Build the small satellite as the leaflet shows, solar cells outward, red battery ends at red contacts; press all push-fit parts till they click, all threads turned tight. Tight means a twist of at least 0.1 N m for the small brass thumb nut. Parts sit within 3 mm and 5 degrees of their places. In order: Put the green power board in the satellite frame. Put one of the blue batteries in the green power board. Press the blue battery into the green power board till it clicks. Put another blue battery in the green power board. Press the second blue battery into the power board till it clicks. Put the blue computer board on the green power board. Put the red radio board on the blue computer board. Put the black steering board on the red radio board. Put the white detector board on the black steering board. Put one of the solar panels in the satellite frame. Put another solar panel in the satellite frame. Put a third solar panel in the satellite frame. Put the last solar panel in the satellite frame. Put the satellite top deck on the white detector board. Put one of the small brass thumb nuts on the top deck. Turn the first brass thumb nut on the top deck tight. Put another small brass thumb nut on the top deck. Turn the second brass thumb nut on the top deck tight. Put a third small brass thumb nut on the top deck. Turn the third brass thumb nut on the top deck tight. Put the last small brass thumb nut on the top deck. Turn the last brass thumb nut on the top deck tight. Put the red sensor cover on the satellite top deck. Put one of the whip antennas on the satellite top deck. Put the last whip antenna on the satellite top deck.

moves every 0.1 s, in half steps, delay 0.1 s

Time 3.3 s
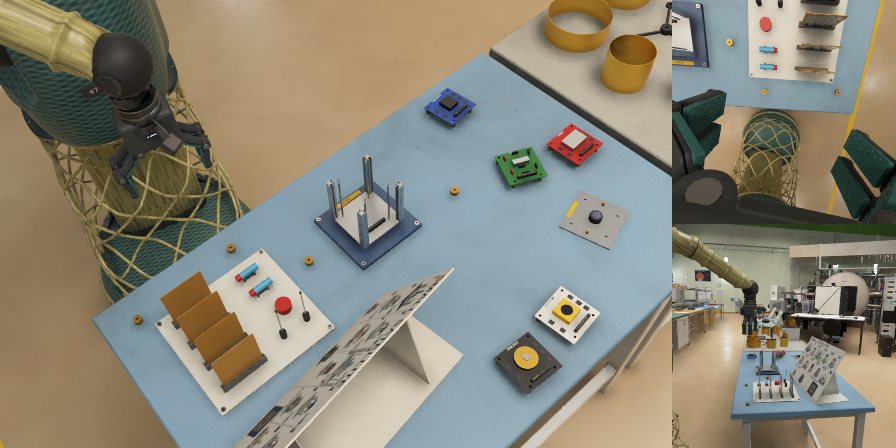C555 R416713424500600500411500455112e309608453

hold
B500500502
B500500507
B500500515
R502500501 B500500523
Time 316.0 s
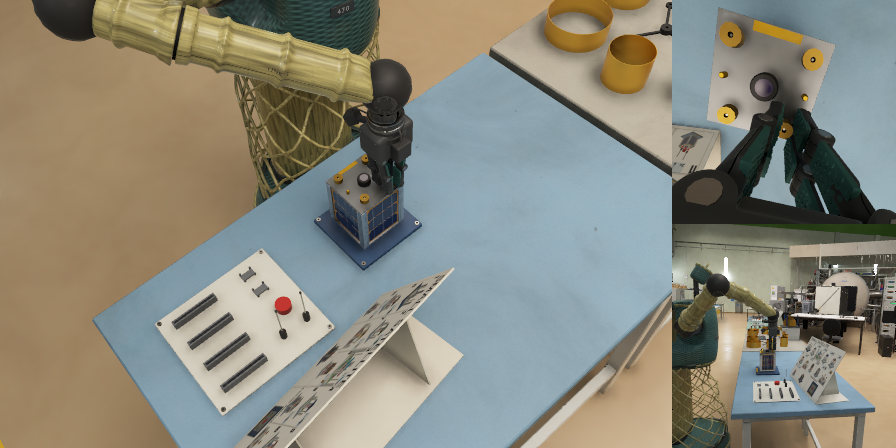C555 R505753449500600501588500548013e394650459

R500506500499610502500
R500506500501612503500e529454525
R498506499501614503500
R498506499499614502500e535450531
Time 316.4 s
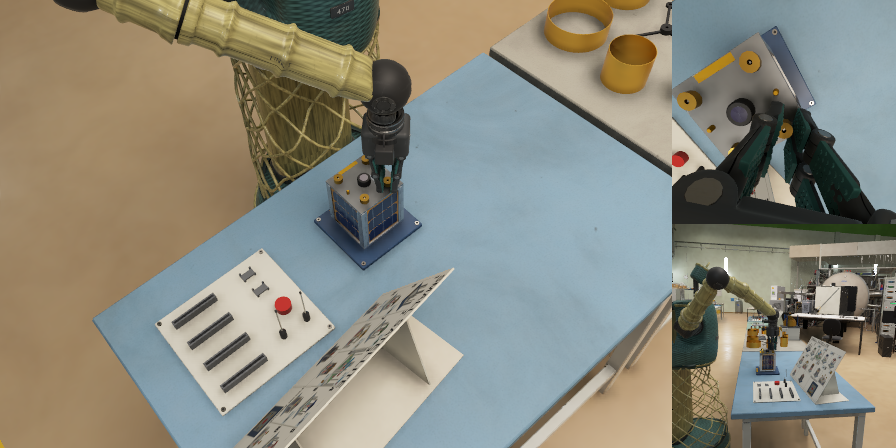C555 R505753449500600501595500468013e399640465

R498506499499614502500
R498506499499614502500
R500506500501614503500e548446543
R500506500501614503500
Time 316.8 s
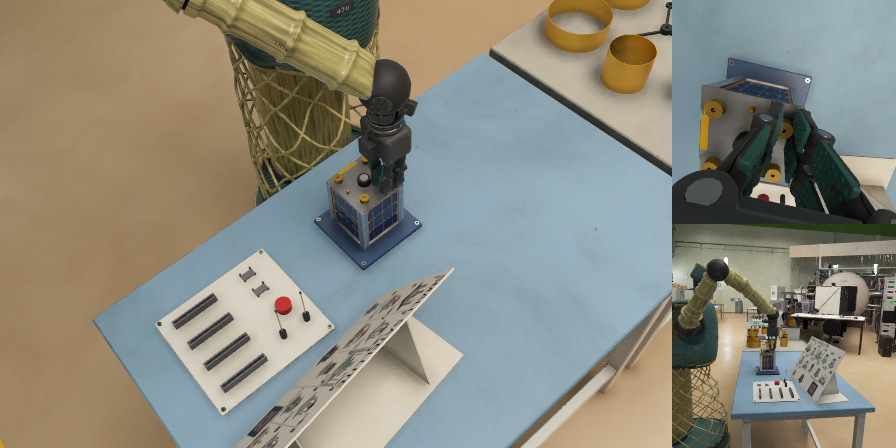C555 R505753449500600501549500413013e405632471

R500506500499612502500
R500506500499612502500e564446551
R500506500501614503500
R498506499501614503500
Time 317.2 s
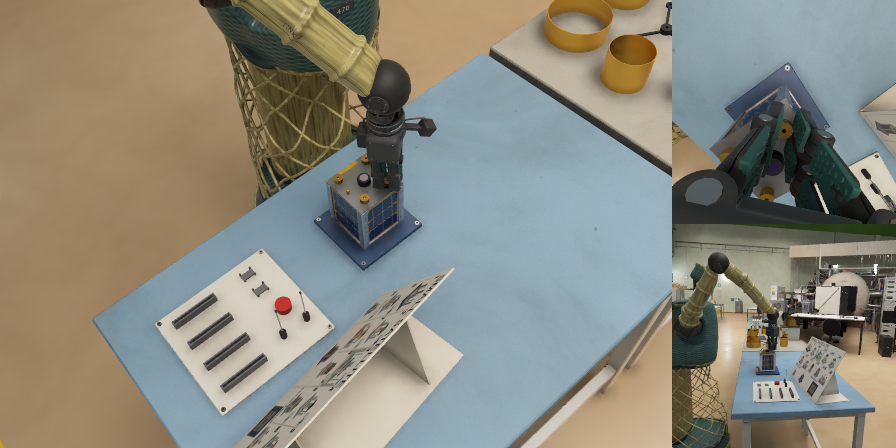C555 R505753449501600501469501405013e416621481

R500506500499614502500e578458560
R500506500498614503500
R500506500501614503500
R500506500501614503500
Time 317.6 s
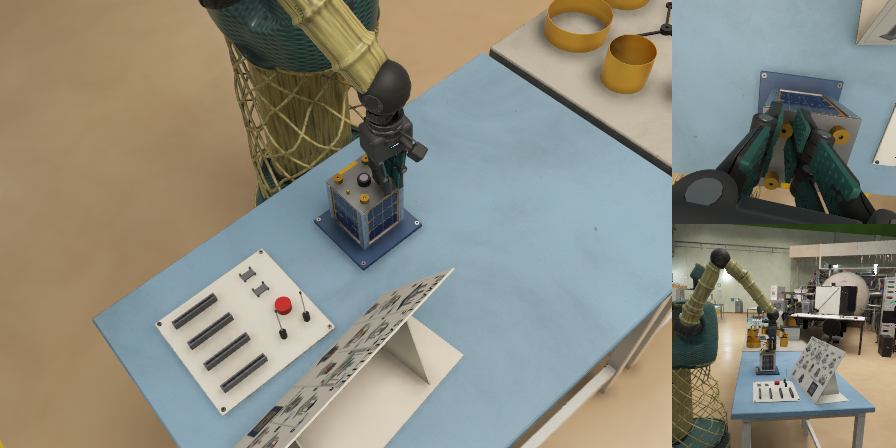C555 R505753449500600501405501469013e435610497

R500504500499614502500e586478561
R500504500498612503500
R498504499501612503500
R500504500499614502500
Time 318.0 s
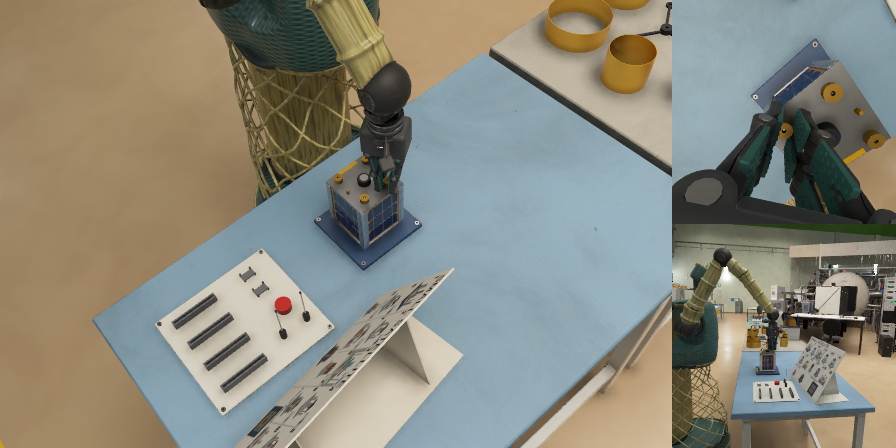C555 R505753449500600501413500549013e452606509

R500504500498614503500e589502561
R500504500499614504500
R498504499499610502500
R498504499499576502500
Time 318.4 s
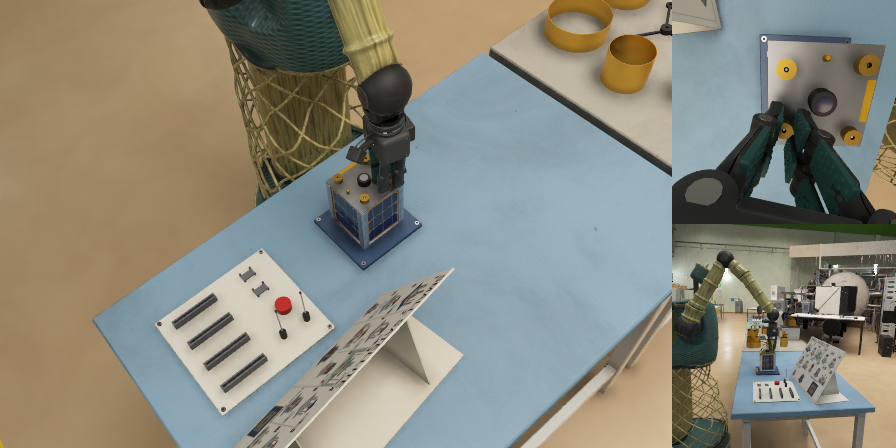C555 R505753449500600501467499595013e465606519

R498504499499532502500
hold
hold
R500492500499502502510
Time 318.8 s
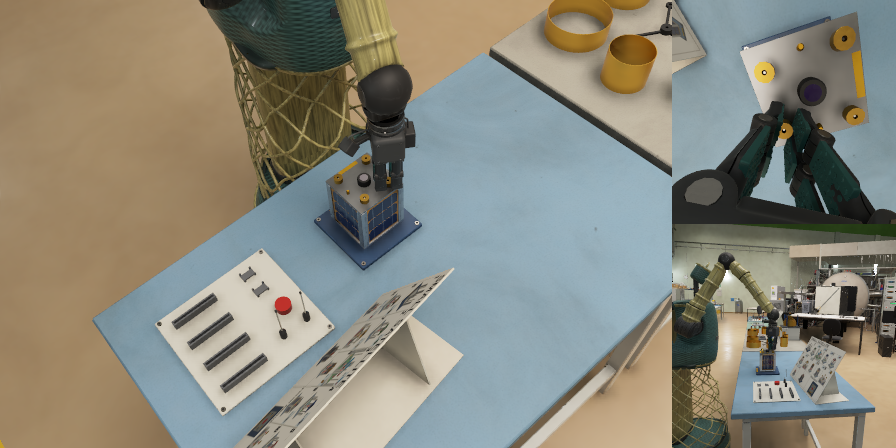C555 R505753449500600501490499599013e473607524

R500482500499494502508
R500482500500456500500
R497492501500414500500
R497500498501394498500e416490443
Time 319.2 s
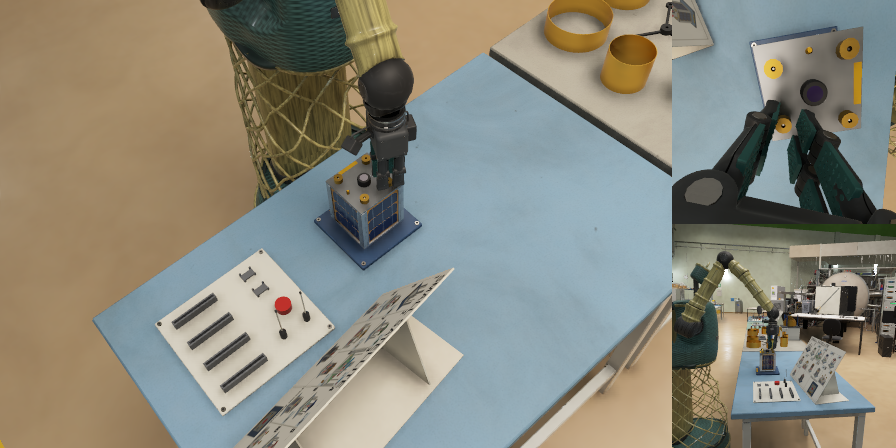C555 R505751449499600501468499595021e470606524

R499502497501390498500
R502500501500390500500e415502440
R502498501500390500500
R500498500500390500500
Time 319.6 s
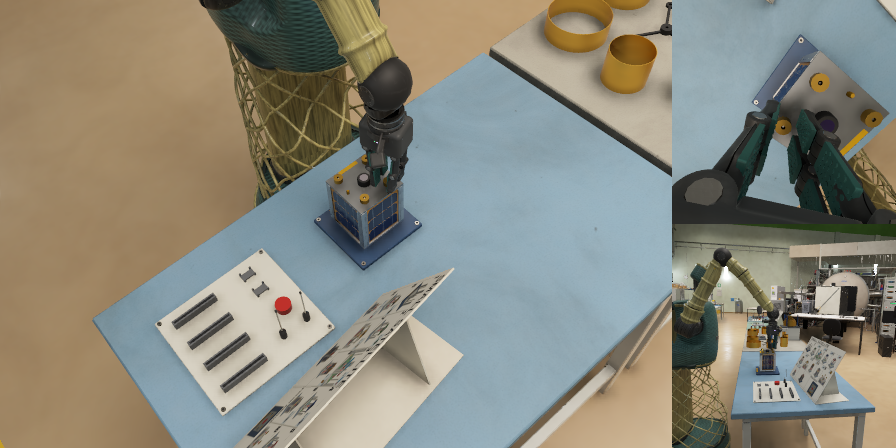C555 R505751449499600501405499530021e448606508

R500500500501390498500
R502500501501390498500e417524436
R500500500500390500500
R500500500500390500500e423536435
